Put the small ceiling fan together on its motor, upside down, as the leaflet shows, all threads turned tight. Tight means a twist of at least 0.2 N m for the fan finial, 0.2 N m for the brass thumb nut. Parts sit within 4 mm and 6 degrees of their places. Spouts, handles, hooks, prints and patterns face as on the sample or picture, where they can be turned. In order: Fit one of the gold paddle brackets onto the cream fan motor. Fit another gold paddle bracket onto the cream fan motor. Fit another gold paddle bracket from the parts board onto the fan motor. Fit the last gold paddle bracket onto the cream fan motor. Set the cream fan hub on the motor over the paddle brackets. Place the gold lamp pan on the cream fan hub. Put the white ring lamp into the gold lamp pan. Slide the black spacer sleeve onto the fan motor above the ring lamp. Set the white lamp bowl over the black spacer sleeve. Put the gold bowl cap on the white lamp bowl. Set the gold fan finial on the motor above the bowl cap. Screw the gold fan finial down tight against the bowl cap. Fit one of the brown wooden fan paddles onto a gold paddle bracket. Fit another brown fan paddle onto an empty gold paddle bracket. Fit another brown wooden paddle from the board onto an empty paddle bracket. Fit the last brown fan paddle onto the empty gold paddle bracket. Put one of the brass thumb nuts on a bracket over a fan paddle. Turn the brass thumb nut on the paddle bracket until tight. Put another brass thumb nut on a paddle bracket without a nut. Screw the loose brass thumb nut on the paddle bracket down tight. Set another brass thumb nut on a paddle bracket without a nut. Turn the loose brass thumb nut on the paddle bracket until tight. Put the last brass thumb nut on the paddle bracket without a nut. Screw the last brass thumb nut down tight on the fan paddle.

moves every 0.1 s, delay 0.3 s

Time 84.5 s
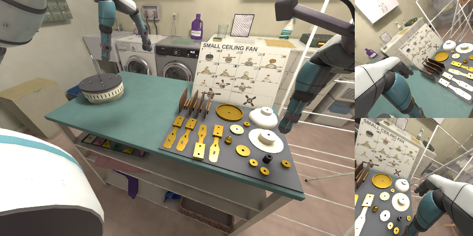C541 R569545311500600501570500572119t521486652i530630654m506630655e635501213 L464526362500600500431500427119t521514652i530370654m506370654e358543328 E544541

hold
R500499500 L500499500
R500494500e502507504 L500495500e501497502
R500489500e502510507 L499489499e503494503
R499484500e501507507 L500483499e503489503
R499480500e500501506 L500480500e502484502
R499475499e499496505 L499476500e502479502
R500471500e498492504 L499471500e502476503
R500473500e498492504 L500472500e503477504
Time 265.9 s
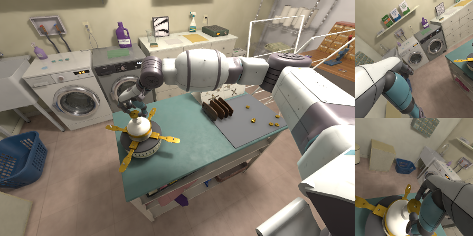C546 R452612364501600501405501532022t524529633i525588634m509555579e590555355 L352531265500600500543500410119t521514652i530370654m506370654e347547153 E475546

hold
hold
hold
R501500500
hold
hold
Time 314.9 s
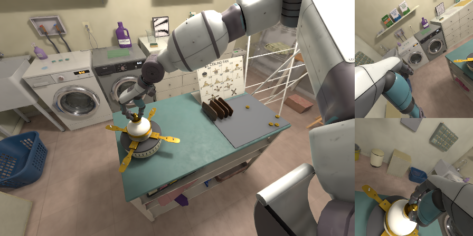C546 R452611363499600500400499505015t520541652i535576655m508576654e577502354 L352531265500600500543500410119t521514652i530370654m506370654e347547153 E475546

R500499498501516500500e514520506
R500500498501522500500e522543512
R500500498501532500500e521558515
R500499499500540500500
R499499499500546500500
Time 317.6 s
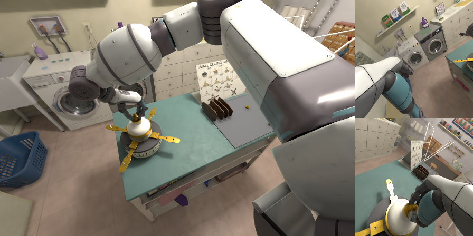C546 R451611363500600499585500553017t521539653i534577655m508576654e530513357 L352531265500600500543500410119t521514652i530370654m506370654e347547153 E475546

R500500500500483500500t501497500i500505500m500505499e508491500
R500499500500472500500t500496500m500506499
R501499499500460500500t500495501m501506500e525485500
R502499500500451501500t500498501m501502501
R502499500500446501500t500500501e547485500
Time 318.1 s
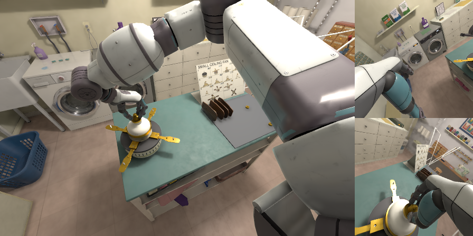C546 R451611363500600499576500565023t522536653i534579655m508578655e532511357 L352531265500600500543500410119t521514652i530370654m506370654e347547153 E475546

R503501499500444501500m500499500
R501499500500443501500t500501500e560494499
R502500500500442501500e563499497
R501500501500445501500
R501499501499449502500e549500494
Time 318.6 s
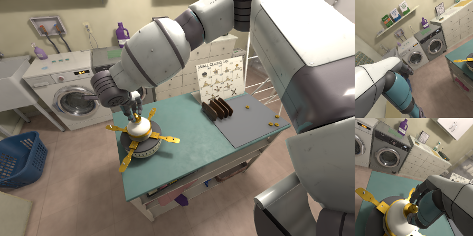C546 R451611363501600500503500600030t522533654i534582655m509583655e550505357 L352531265500600500543500410119t521514652i530370654m506370654e347547153 E475546

R502501500498454501500e533494493
R501499501499465501500
R499498501499476502500e508487494
R499500500499481501500
R500500501499482501500e491478493
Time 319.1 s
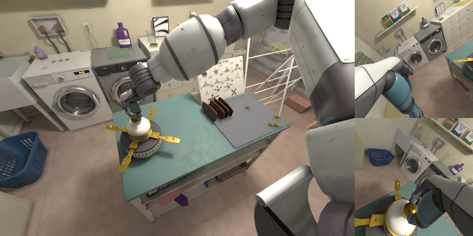C546 R452611362501600501422500562029t522533654i534582655m509583654e574503354 L352531265500600500543500410119t521514652i530370654m506370654e346547153 E475546

R500500501499483500500e486473492
R500500501499483500500
R500500501500483500500e499500500
R499500501500483500500e516526508
R500500501500482500500
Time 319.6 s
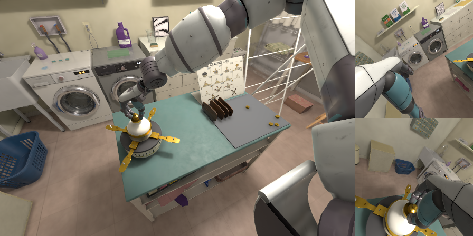C546 R452610363500600501404499529029t522533654i534582655m509583654e573494351 L352531265500600500543500410119t521514652i530370654m506370654e347547153 E475546

R502502500499482500500e525553513
R501499501499482501500
R501500501500482500500
R499500500500480500500
R499500499500473500500
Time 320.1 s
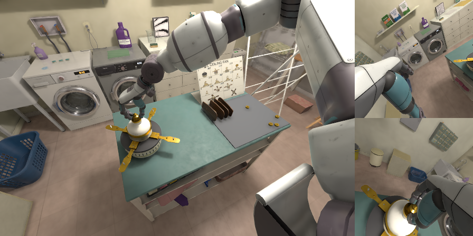C546 R452611363500600501400500499029t522533654i534582655m509583654e578505354 L352531265500600500543500410119t521514652i530370654m506370654e346547153 E475546

R499501500499468500500e491537508
R500501501500464500500
R499501501500457500500e469525509
R499501501500450499500
R498500501500445499500e445515508
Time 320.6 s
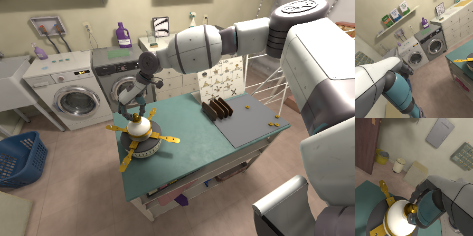C546 R452611364499600501409500459029t522533654i534582655m509583654e580525359 L352531265500600500543500410119t521514652i530370654m506370654e347547153 E475546

R497500500500444499500e441507505
R497500499500449499500
R499501499501457498500e452500500
R500500501501469498500
R500499501502480498500
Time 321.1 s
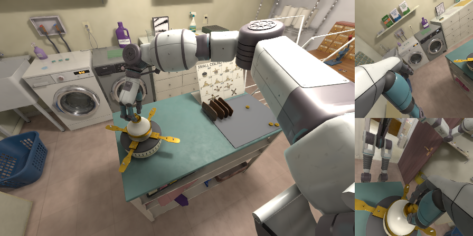C546 R452611364497600500472499404029t522533654i534582655m509583654e560535362 L352531265500600500543500410119t521514652i530370654m506370654e347547153 E475546

R500502500501490498500
hold
hold
hold
hold
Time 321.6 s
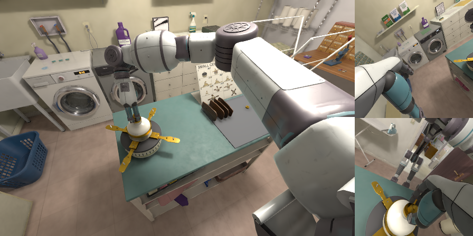C546 R452611364499600499521499402029t522533654i534582655m509583654e545536362 L352532265500600500543500410119t521514652i530370654m506370654e347547153 E475546

R501500500501501500500t500504500i499496500m500497500
R501501500t500506500i499494500m500495500
R501501500501502500500m500495500
R500501500501504500500t500505500i500494500m500495500
R500500500500507500500t500501500i500499500m500499500
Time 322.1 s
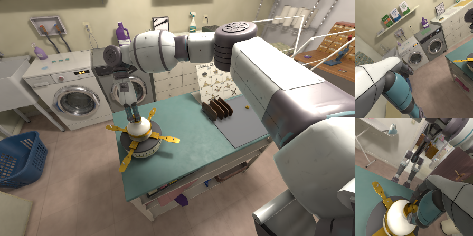C546 R452611364499600500520500402026t522535654i534581655m509581654e545536362 L352531265500600500543500410119t521514652i530370654m506370654e347547153 E475546

R500500500500511500500t501510497i499495498m500496498e509498501
R500501501500521500500t502520493i498490496m500492496
R501500500500530500500t503527490i498487495m499488494e530498501
R501499500500540501500t503525491m499489495
R502499500500547501500i498486496e550494497
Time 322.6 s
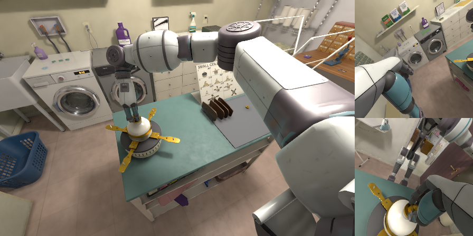C546 R452611364500600501508501400018t521539653i534577655m509578654e548535362 L352531265500600500543500410119t521514652i530370654m506370654e347547153 E475546

R502499500500552502500e554489494
R501498499500552502500t502523492
R501498499500548502500e545479491
R501499499500545502500
R500498499500539502500
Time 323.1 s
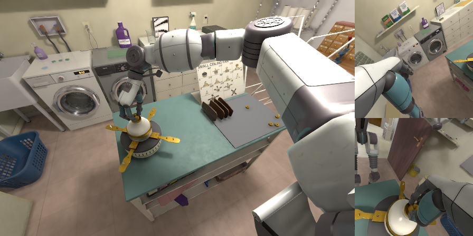C546 R452612364501600501436502423015t522541652i534576655m508577654e567533361 L352531265500600500543500410119t521514652i530370654m506370654e346547153 E475546

R500498500500532502500e513467492
R500498500501526501500
R500498500501524500500
R500498500501524500500e494468493
R500498500500523500500e498481495
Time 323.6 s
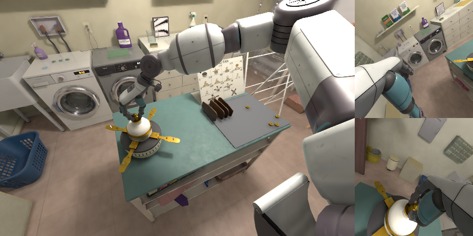C546 R452611363500600500402500481015t522541653i534576655m508577654e582520357 L352531265500600500543500410119t521514652i530370654m506370654e347547153 E475546

R500498500500522500500e504499499
R500499499500522500500e508514502
R500499499501522500500e511526504
R500498499501526500500e511537505
R499499499501534500500e505545507
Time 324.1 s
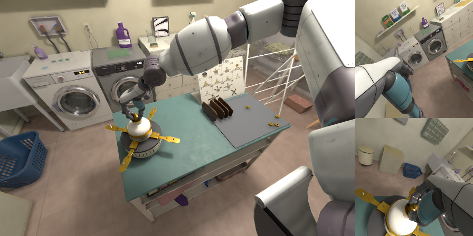C546 R452611362500600500402500520015t522541653i534576655m508577654e581508354 L352531265500600500543500410119t521514652i530370654m506370654e347547153 E475546

R499498499500541501500
R499498499501547500500
R499498499501550499500e458505510
R499498499501552499500
R499498500501553499500e443501508
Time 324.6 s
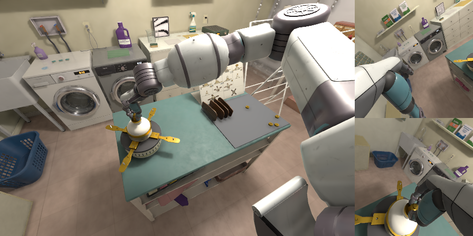C546 R452612362499600500428500570015t522541653i534576655m508577654e583526358 L352531265500600500543500410119t521514652i530370654m506370654e346547153 E475546

R499498500500553499500e438494504
R499498500500553498500e439496502
R499498500500552498500e441493498
R499499500500551498500e442474493
R500498500500546498500e448461489
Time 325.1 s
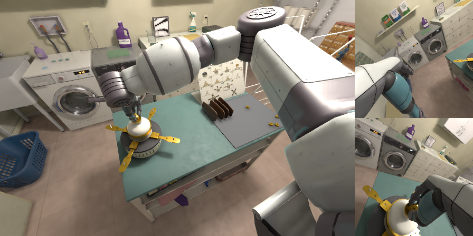C546 R452611362498600500511501599015t522541653i534576655m508577654e560528361 L352531265500600500543500410119t521514652i530370654m506370654e347547153 E475546

R500498500500538498500e458467489
R500498500499527498500e471477491
R501498500499517499500
R501498500499508499500i497487495m500490496
Rt502520493i497488495m500491496
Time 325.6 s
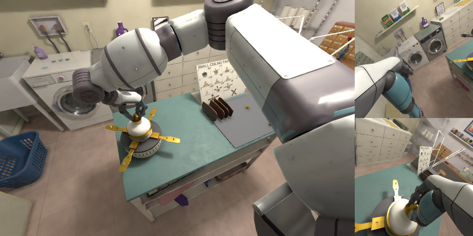C546 R451612363499600501578500563015t522541653i534576655m508577654e535517359 L352531265500600500543500410119t521514652i530370654m506370654e347547153 E475546

Rt502522492i497487495
R501498499500500500500t502523492m500490496
hold
hold
R501498500t501512497i499493498m500495498
R502498501500499500500t500501500i500500501m499500500
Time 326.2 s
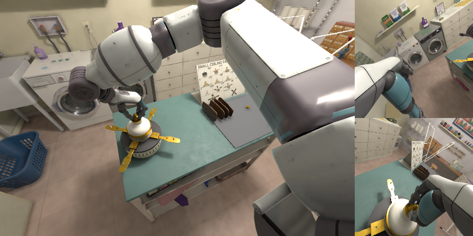C546 R451612362500600500584500554015t522541653i534576654m508576654e531515357 L352531265500600500543500410119t521514652i530370654m506370654e347547152 E475546

R502498501500498500500t500499500i500501500m500501500
R501498501500496500500
R501499500499492500500t500501499i500501499m501501499e503494499
R501499500500487500500t500501500i500502500m500501500
R501499500500478500500t500498499i500505500m500505500
R501500499500467500500t500498499m500505500e520489501
R501499500500455500500i500503500m500503500
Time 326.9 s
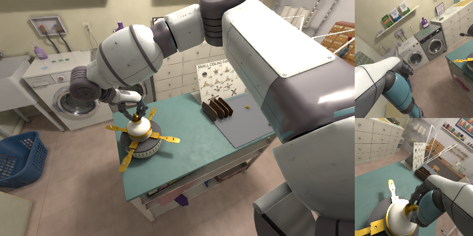C546 R451611363500600500581500559020t522537653i534577654m508578654e532514357 L352531265500600500543500410119t521514652i530370654m506370654e347547153 E475546

R502499500500447500500m500499500e544485501
R502499500500444501500e553488500
R502499499500443501500m500499500e559491499
R502500499499443501500e562498498
R501500500499443501500e561500496
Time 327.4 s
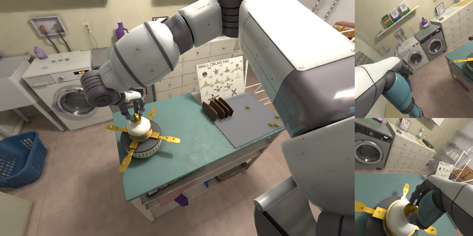C546 R452611363501600500531500595027t522534652i534582654m508582654e544508357 L352531265500600500543500410119t521514652i530370654m506370654e347547153 E475546

R501499501499447502500m500501500e555501494
R501500501499450502500t500499501e542498493
R501500500499459502500i500501500m501501501
R500499501500470502500e512490494
R499499500499478501500e501483494
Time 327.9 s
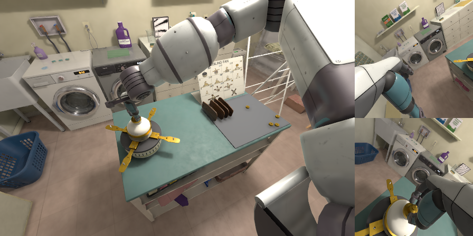C546 R452611363501600501439500579027t522534652i534582654m508581654e570505356 L352531265500600500543500410119t521514652i530370654m506370654e347547153 E475546

R499499501499481500500e490473492
R500501500499482500500
R500499501500482501500
R501501501499482500500e498499500
R500500502500482500500
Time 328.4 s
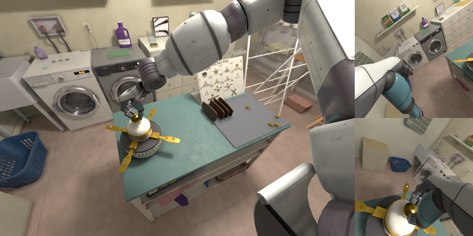C546 R452611363500600501407500537029t522533653i534583654m509582655e575498353 L352531265500600500543500410119t521514652i530370654m506370654e346547153 E475546

R500500500499481500500e522541511
R500499500500481500500e525551512
R501500500499481500500
R500501501500481500500
R499499500500479501500
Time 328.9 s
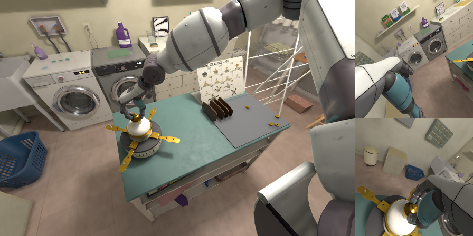C546 R452611363500600501400500506029t522533653i534583654m509582655e576501353 L352531265500600500543500410119t521514652i530370654m506370654e347547153 E475546

R499500499500473500500
R500501500499468500500e491536507
R500501502499464500500
R499501502500457500500e469525508
R499502500500450499500
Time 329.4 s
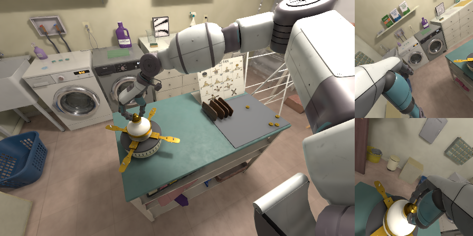C546 R452610363499600501403499475029t522533653i534583654m509582655e582522357 L352531265500600500543500410119t521514652i530370654m506370654e347547153 E475546

R497501500500445499500e445514508
R497500500500445499500
R498500500501450498500e444501503
R499500500501457498500
R499499500501469498500e465496499
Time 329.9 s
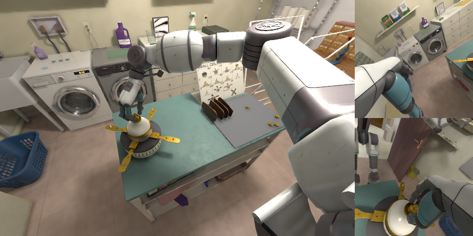C546 R452611364498600500454499411029t522533653i534583654m509582655e566535361 L352531265500600500543500410119t521514652i530370654m506370654e346547153 E475546

R500500500501480498500
R500500501501490498500
R500501500501496499500
R500501500
hold
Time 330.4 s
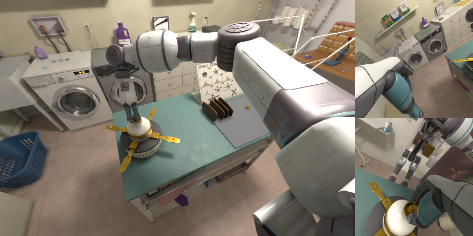C546 R452611364498600499518499402029t522533653i534583654m509582655e547536362 L352531265500600500543500410119t521514652i530370654m506370654e347547153 E475546

hold
Rt500503500i499497500m500496500
R500501500501501499500t500505500i499495500m500494500
R500501500501503499500
R500500500500504500500t499505500i500495500m500499500
R501500500500507500500t499500500i500498500
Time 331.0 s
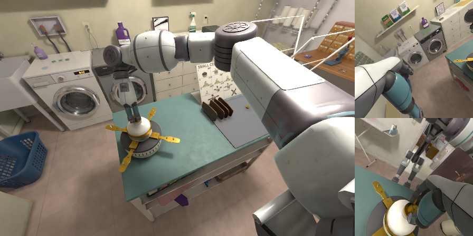C546 R452611364499600500522500402028t522534653i534582654m509582655e545536362 L352531265500600500543500410119t521514652i530370654m506370654e347547153 E475546

R501500500500511500500t500509498i500496499m500494498e510498500
R501500500500519500500t502516495i499493498m499490496
R501500501500529501500t503518495i499493498m499489496e529498501
R501500500500539501500t503519493i499492497m499489495
R502499500500546501500t503521493i498491497e550495498
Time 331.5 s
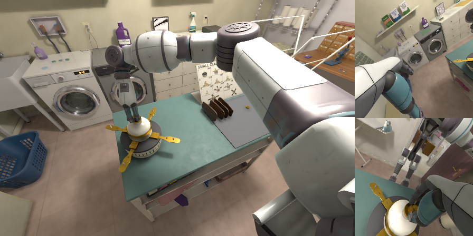C546 R452611363500600501511501401020t521538653i534577655m509579655e548536362 L352531265500600500543500410119t521514652i530370654m506370654e347547153 E475546

R502499500500550502500t503523492i498490496m500489495
R502498499500551502500e552486493
R502499499500549502500
R501498499500547501500e536472490
R501498499500541501500
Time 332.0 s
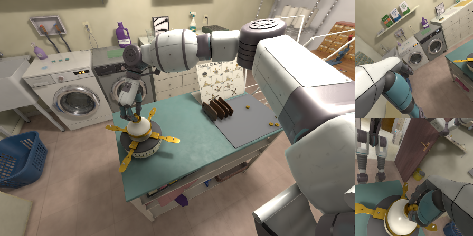C546 R452612363501600501447501415016t522540652i534577654m509576654e567534361 L352531265500600500543500410119t521514652i530370654m506370654e347547152 E475546

R501498498500534501500e514464491
R501498498500529501500
R500498499500527501500
R500498499500525501500e496466493
R500498498500524500500e498481496
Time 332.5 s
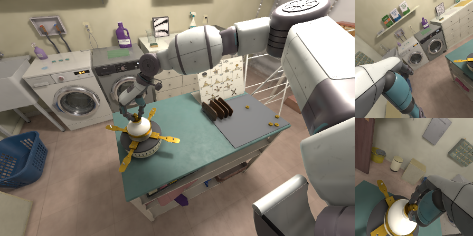C546 R452612363500600501403500475015t521541652i534577654m509576654e582521357 L352531265500600500543500410119t521514652i530370654m506370654e347547153 E475546

R500498498500523500500e504500499
R500498498500523500500e509518502
R499499497500526500500e512536505
R499499497500532500500e509551508
R499498498501538500500e499544508
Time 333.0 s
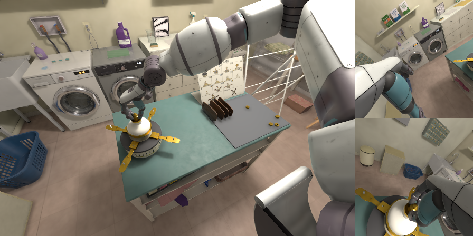C546 R452611363500600500402500518015t521541652i534576654m509576654e582509355 L352531265500600500543500410119t521514652i530370654m506370654e347547153 E475546

R498498498501543500500
R498498498501546500500e467509508
R498498498500549500500
R497498499500551499500t505522493i498489497e446502509
R497498499500551499500e439497506
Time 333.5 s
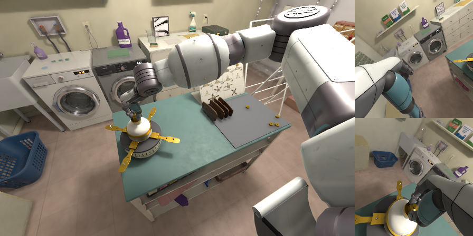C546 R452611362500600500428499570015t521541652i534577654m509576654e582527358 L352531265500600500543500410119t521514652i530370654m506370654e346547152 E475546

R497498499500551498500e439495504
R497498500500551498500e442500501
R497498500500551498500e443487497
R498498500500545499500e447468492
R498498501500538499500e454464490
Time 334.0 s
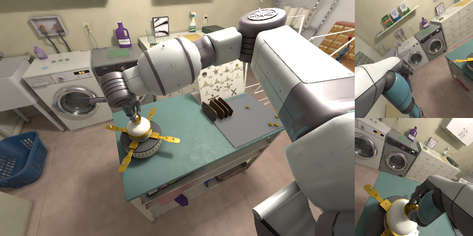C546 R452612362499600500508500600015t522540653i534576654m509576654e558528361 L352531265500600500543500410119t521514652i530370654m506370654e346547153 E475546

R499498501500528499500e468474492
R499498501500519499500e478481493
R499498501500510499500
hold
hold
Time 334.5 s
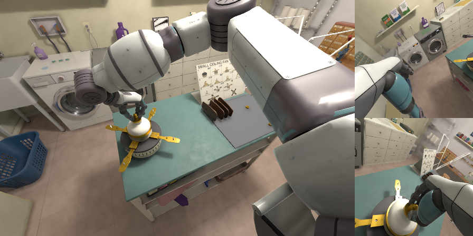C546 R451612363499600500572501570015t522541653i534576654m509576654e536518359 L352531265500600500543500410119t521514652i530370654m506370654e347547153 E475546

hold
R500498502499499500500t503519494i498490497m499491497
Rt501508498i499496499m500496499
R501498502499498500500t500499500i500501500m500501500e501495499
R501498502500496500500
R500498501500492500500i500501500m500502500
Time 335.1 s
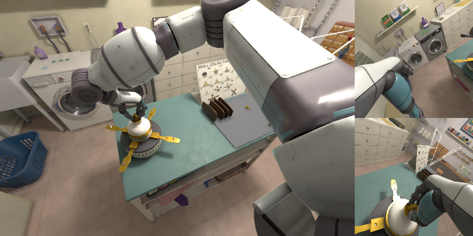C546 R451612363500600500577500563015t522540653i534576654m509576654e533515358 L352531265500600500543500410119t521514652i530370654m506370654e347547153 E475546

R500499501500487499500t501501500i500501500
R501499500500477499500t501500500i500503500m500502500
R501500500500467500500t501498499i500504500m500504499e523489501
R502500499499456500500t500498499
R502499500499449500500e546488501
